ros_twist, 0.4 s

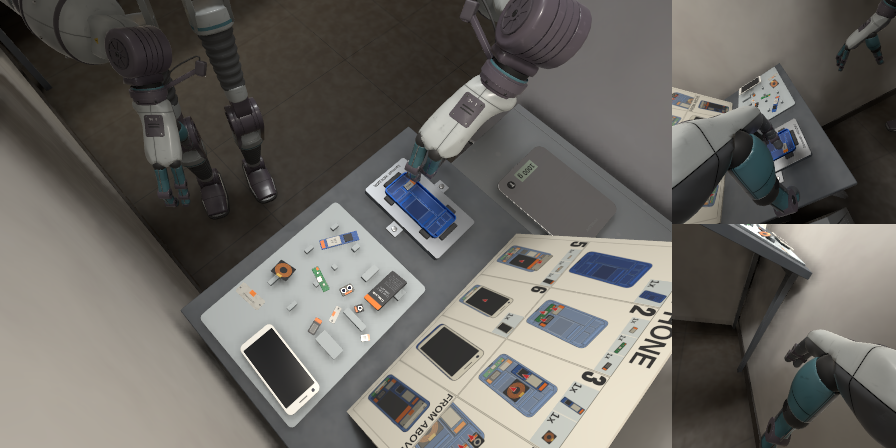R 322 -84 713, 1 1 -100, 94 -34 0, 119, tips 21 -14 152, 30 130 154, 6 130 155. L 567 350 898, -6 11 -99, -42 90 12, 46, tips 21 -13 151, 21 -103 152, 8 -54 92. Base. Camera 832 25 1482, -33 19 -93, 38 92 5

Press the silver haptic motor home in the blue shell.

right_twist: {linear: {x: 0.000, y: 0.000, z: 0.000}, angular: {x: 0.00, y: 0.00, z: 0.00}}
right_gripper: {position: 0.119}
right_thumb: {thumb_x: 0.000, thumb_y: 0.000, thumb_z: 0.000}
right_index: {index_x: 0.000, index_y: 0.000, index_z: 0.000}
right_middle: {middle_x: 0.000, middle_y: 0.000, middle_z: 0.000}
left_twist: {linear: {x: -0.001, y: 0.007, z: 0.000}, angular: {x: 0.01, y: 0.00, z: -0.01}}
left_gripper: {position: 0.053}
left_thumb: {thumb_x: 0.001, thumb_y: 0.004, thumb_z: 0.001}
left_index: {index_x: 0.000, index_y: -0.011, index_z: 0.001}
left_middle: {middle_x: 0.000, middle_y: 0.000, middle_z: 0.000}
cmd_vel: {linear: {x: 0.000, y: 0.000}, angular: {z: 0.000}}
